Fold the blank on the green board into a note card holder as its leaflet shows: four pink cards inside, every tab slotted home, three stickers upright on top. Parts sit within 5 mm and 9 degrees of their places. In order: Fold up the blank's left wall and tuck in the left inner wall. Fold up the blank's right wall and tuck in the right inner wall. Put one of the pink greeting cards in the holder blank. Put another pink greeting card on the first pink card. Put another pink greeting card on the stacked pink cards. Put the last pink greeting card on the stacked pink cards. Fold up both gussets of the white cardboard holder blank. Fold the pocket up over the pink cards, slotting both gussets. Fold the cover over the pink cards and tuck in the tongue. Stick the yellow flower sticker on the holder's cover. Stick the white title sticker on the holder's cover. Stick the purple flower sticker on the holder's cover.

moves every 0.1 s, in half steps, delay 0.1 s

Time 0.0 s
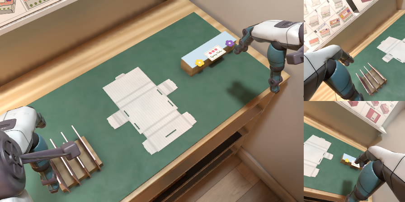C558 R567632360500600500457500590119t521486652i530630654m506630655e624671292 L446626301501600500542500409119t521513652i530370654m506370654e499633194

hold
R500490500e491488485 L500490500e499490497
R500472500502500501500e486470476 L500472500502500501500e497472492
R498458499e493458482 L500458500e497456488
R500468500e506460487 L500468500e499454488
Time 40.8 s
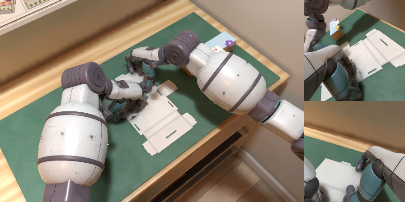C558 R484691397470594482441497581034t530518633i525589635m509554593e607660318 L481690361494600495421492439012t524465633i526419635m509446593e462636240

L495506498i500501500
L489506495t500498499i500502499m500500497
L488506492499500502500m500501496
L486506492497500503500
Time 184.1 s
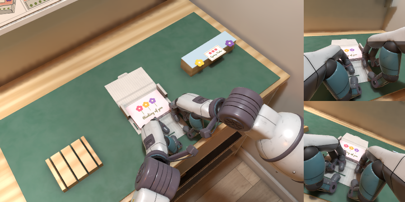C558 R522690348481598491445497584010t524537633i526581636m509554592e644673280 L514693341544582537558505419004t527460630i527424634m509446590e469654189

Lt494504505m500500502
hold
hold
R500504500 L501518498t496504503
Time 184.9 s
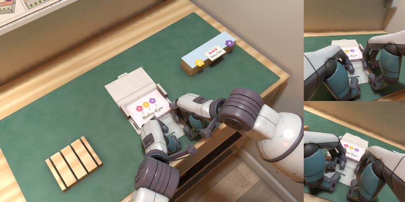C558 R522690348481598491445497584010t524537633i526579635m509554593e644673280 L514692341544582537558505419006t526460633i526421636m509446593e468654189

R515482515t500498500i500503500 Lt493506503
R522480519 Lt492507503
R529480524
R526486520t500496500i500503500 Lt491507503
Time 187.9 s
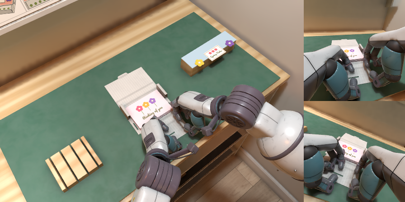C558 R522689349481598491445497584006t525539632i527576633m509554589e644673281 L514692341544582537559505419008t524463630i526421636m509446593e469655189

R496510498m500499504
Lt492505501
Rt500496502m500501502
Lt493505502
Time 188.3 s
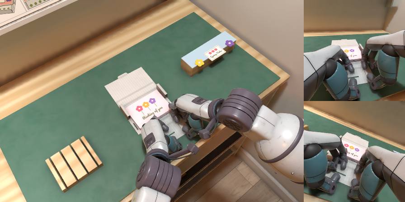C558 R521691348481598491445497584008t524539632i526579635m509553591e643673280 L514692341544582537559505420009t523463629i526421635m509446593e469655189

Rm500501501
Rt500496502 Lt494506502
R500506500
R500508500 Lt494506503
R500510500 Lt494507503
R500512500i500499500
Lt495507503
R500510500 Lt495509504i500499500
R500506500 Lt495507503
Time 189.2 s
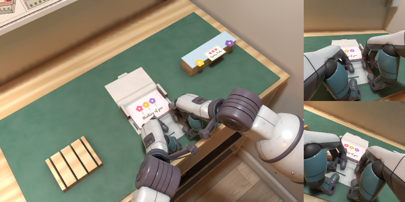C558 R521691348481598491445497584010t524537633i526580635m509554593e643673280 L514692341544582537559505419010t523465629i526422635m509446593e469655189

R502500501 Lt495509504
R505492504t499496502 Lt495507503
R509484509t499496502 Lt495509503
R513480510t499498501 Lt495507502
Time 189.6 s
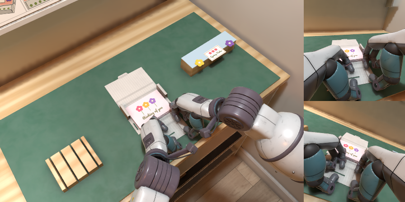C558 R522689349481598491445497584012t524534634i526579635m509554593e644673280 L513692341544582537559505419011t524465629i526421635m509446593e469655189

R517480512t500497500i500503500 Lt495509503
R523480517t501500499 Lt495507503
R530480522t501501499
R529484519t500500499i499503500 Lt495507504
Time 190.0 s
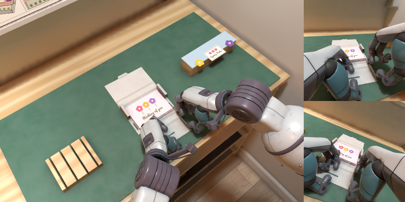C558 R526685352481598492445497584015t524533634i526582635m509554593e646672282 L513693341544582537559505419012t524466629i526421635m509446593e469654189

R520490513 Lt495508503
R509496509 Lt495509505
Lt496507503
Lt496506503
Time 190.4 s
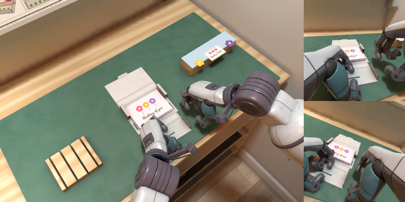C558 R530683354481598491445497584017t524532633i525584635m509554593e649671284 L513692341544582537559505419013t524467630i526421635m509446593e469654189

hold
L504518495502500501500t496507502
Lt496507503i500501500
R500502500 Lt496509505
Lt496506503
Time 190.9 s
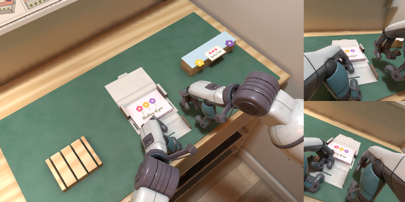C558 R530683354481598491445497584017t524532633i525584635m509554593e649671285 L513692341544582537559505419012t525466630i526422635m509446593e469654189

hold
R500502500 Lt496507503
Lt495508503
Lt496507502
R490500489505502504500t500498500i500502500 L503504497
R470496469513504510500 L503480497501502503500t495507503
R454492451518506513500t500497500i500503500 L497462503502510505500t496506504
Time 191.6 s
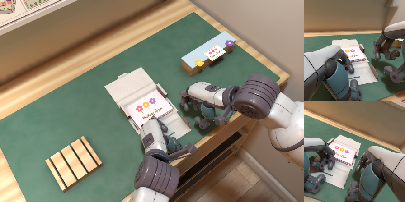C558 R529683353479598494446494584018t524532633i525585635m509554593e649672283 L513692341544582537559505419015t523470630i526422635m509446593e469654189

R450490445522506514500e482514431 L482458512503522512500t500497502
R450494445523504512500t500497500i499502500e487510431 L467472520502536521500t503500501i500499500e418428538
R453498448521504512500e499504449 L459486528503548528500t504496500e404406549
R452494450520506513500t500497500i499503500e502502461 L451490531504554530500t503495500i500498500e406398554
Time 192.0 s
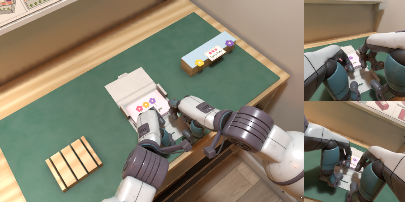C558 R518680342470595510451475583022t524529633i525588635m509554593e646675269 L509685344540587530541513410017t522471633i526421635m509446593e459646194

R453500448520506515500i500502500e504502471 L450496528502556529500t501495500e428414553
R462498457517504512500e505500485 L451492526502556529500t500495500e439414558
R482498477e506498496 L452490529502556529500t500499499i500501499m500500499e440402565
L451490531501556531500t500499500i500499500m500499500e449398571
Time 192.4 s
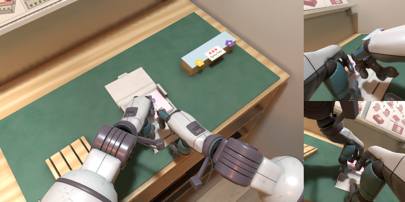C558 R508678333463590524457460581026t524526633i525590635m509554593e645675263 L498684349528594519497521402012t524465633i526420635m509446593e442627205

R502508501 L452494529501556531500e462412571
L452492529502556529500
L453492527502556529500
L453492527503556532500t500501500i499499500m500501500
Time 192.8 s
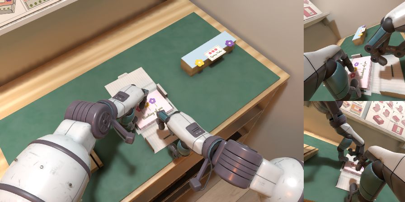C558 R509679334463590524457461581026t524526633i525590635m509554593e646675263 L487682356512598513454517413012t524465633i526419635m509445593e434609219

L456494526502558534500
L462496522501548527500
L479496513500526515500
hold
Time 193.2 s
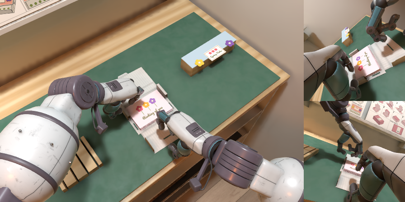C558 R509679334462590524457461581026t524526633i525590635m509554593e646675264 L478681361496599515423506436013t524466633i526418635m509446593e435604230

L500500500
L500500500
hold
hold
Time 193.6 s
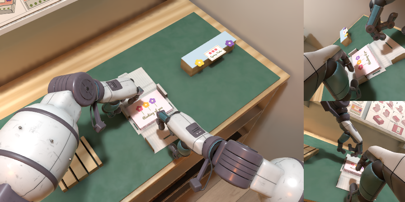C558 R509679333462590524457461581026t524526633i525590635m509554593e646675264 L477681361495599514422505437013t524466633i526418635m509446593e435604232

L498502499
hold
hold
hold
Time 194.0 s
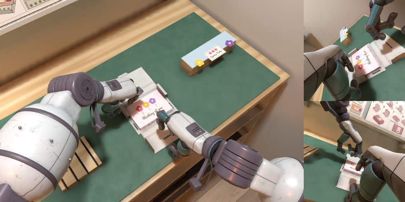C558 R509679333462590523457461581026t524526633i525590635m509554593e646675264 L477681361495599514422505437013t524466633i526418635m509446593e435604232

L496520498
L495536498t500499500i500501500
L495540498t500498499i500502499m500500499
L496530500t500499500i500501500m500499500
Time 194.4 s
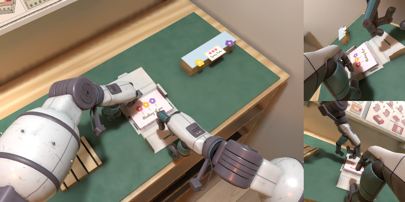C558 R509679333462590523457461581026t524526633i525590635m509554593e646675264 L477686360495599514422505437013t524465633i526419635m509446593e436606232

L498516499t500499500i500501500
Li500500501m500500501
L502500501
Li500501500
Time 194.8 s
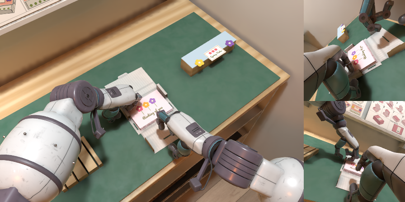C558 R509679333462590523457461581026t524526633i525590635m509554593e646675264 L476689360495599514422505437011t524464633i526419635m509445593e437608232

Lt500496500i501505500
hold
Lt500496500i501505500
Li500505500
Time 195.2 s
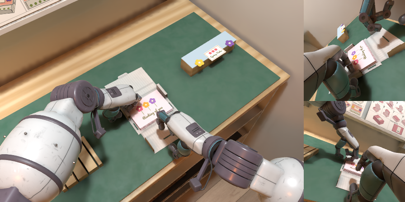C558 R509679333462590523457461581026t524526633i525590635m509554593e646675264 L476689360495599514422505437006t524461633i527424636m509446593e437608232

Lt500498500i500505500
Lt500498500i501505500
Lt500497500i501505500
Lt500496500i501505500
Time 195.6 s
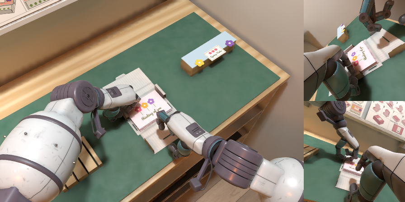C558 R509679333462590523457461581026t524526633i525590635m509554593e646675264 L476689360495599514422505437001t524459633i527429636m509446593e437608232

Lt500496500i500502500
Lt500498498i500502498m500500499
Lt501494496i501507495m500500496
Lt501490494i502511493
Lt501489495i502511494m500500496
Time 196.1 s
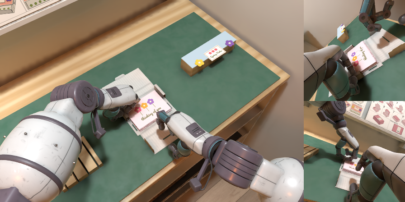C558 R509679333462590523457461581026t524526633i525590635m509554593e646675264 L476689360495599514422505437000t524457633i527431635m509446591e437608232

Lt501488495i502512494m500500496
Lm500500496
Lm500500496
Lm500500496
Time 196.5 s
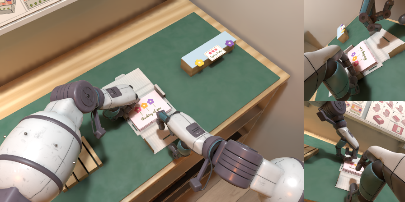C558 R509679333462590523457461581026t524526633i525590635m509554593e646675264 L476689360495599514422505437000t524456633i527432636m509446587e437608232

hold
Lm500500496
hold
Lm500499497
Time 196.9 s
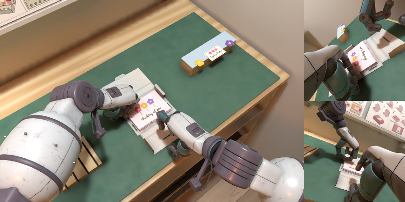C558 R509679333462590523457461581026t524526633i525590635m509554593e646675264 L476689360495599514422505437000t524456633i527432636m509445582e437608232

L501498498
hold
hold
hold
R502510501499498502500 L501494503497502503500e497484512
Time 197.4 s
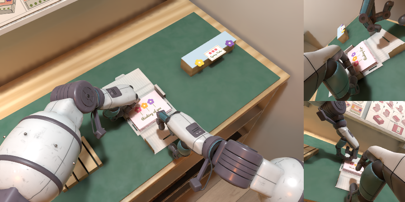C558 R509679333462590523457461581026t524526633i525590635m509554593e646675264 L476689360495599514422505437000t524456633i527432636m509445579e437608231

R502522501499496502500 L503488503494502508500
R504526502499496502500 L505484504493500510500
R504524500499496502500 L505488502491500509500
R503516499 L503484503493500510500
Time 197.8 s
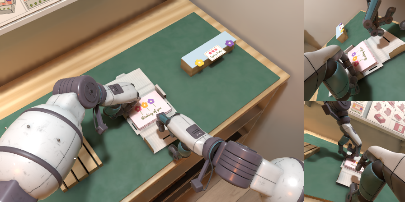C558 R509683333461589522455461580026t524526633i525590635m509554593e648674264 L477687360490599511422499438000t524456633i527432636m509445579e437604234

R500510500 L504484502493500510500
R499506502 L505484502491500509500
R500506500499500502500 L505486504491500509500
R500506500 L505484504493500510500
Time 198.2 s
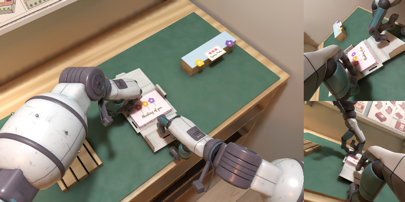C558 R509685333461589522455461580026t524526633i525590635m509554593e650674264 L477684361483598505422490438000t524456633i527432636m509445579e436600238

R499506502 L505486502493500510500
R491506511 L504492502
R481504522
R478502530
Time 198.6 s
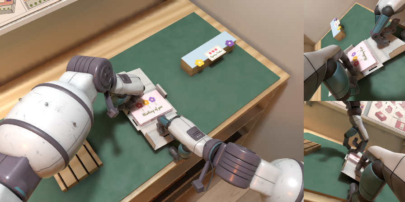C558 R508687334460589521455460580026t524526633i525590635m509554593e649674264 L478681361477597502423483438000t524456633i527432636m509445579e437596242

R478500530
R487500520 L498504499501500498500
R497498507498500499500 L496508498504500495500
R502496501 L495510496505500493500
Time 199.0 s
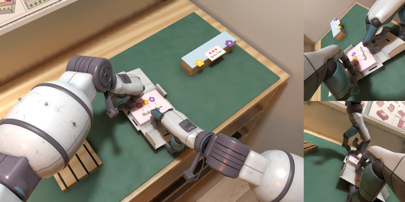C558 R504687340460589521455461580026t524526633i525590635m509554593e644675268 L478681361478597502423483438000t524456633i527432636m509445579e437597242

R500496500499498497500e502498516 L495510496506500492500
R497500501e501498518 L493518495508500486500
R497502501497500497500 L493528495512500483500
R497504501497500497500 L493528497510500487500
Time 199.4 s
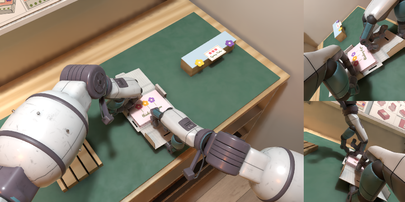C558 R504687340461590520454462580026t524526633i525590635m509554593e644675271 L477684361485599506422492438000t524456633i527432636m509445579e436600238

Rt501500499 L495524498509500491500
R500502500499500497500 L497522497506500492500
R500500500497500497500i500499500 L499522497505500493500e503516488
R496488505492498494500t500503500i500497499m500500498 L498518499e502508495
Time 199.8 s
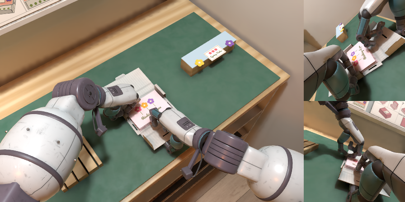C558 R504687340463591519453464581026t524526633i525590635m509554593e643675272 L476689360493599512422503437000t524456633i527432636m509445579e437607233

R493476510487496490500t500505499i501495498m500499496 Le503506499
R495466522483496488500t500508499i501494498
R501466531482496487500m500500496
R507466544482496487500t500506499i500495499m500500496
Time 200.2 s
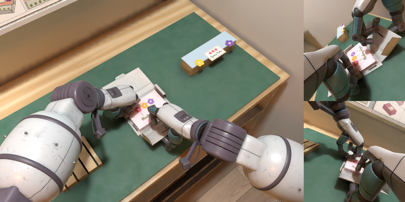C558 R504683341468594511449474582020t525529633i526585634m509554589e639674280 L476689360495599514422505437000t524456632i527432635m509445579e437607232

R510468552483494488500t500503499i500498500m500500496
R507474558480494487500t500503499i500498500m500500496
R501482557479494484500t500501499i500501500m500500496
R498490549477494483500t500502499i500499499m500500496
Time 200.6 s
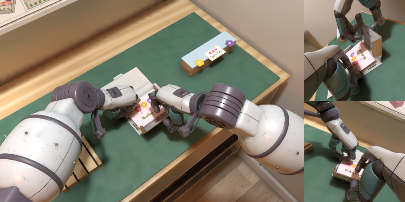C558 R506677350477597497445489582014t525534632i526582633m509554585e634671294 L476689360495599514422505437000t524457632i527432635m509445579e437607232

R496496538479496484500t500502499m500500496
R497498523487498490500t500508499i501493499m500501497
Ri501493499
R499500502498500499500t500507499i501494500m500502499
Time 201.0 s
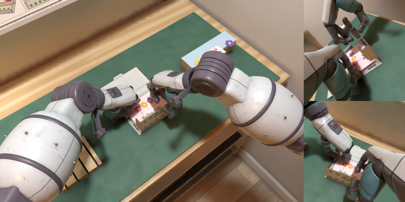C558 R506676357487598483442506581010t525536631i526580632m509554580e626667305 L476689360495599514422505437000t524457632i527432635m509445579e437607232

Rt499496502i499505503m500500514
Rt499493503m500499514
R498500504499498497500t499494503i499504503
R501498498497494488500i500500501
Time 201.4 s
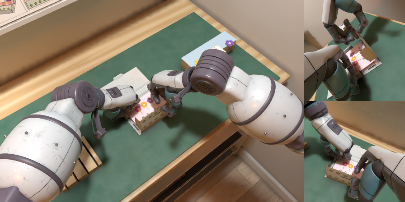C558 R506676357487598482442507581009t524537633i526579634m509554590e626667306 L476689360495599514422505437000t524457632i527432635m509445579e437607232

R505496493494490480500
R504496495496492485500t500501500
Rt500502500
R500502500499500497500t500502499
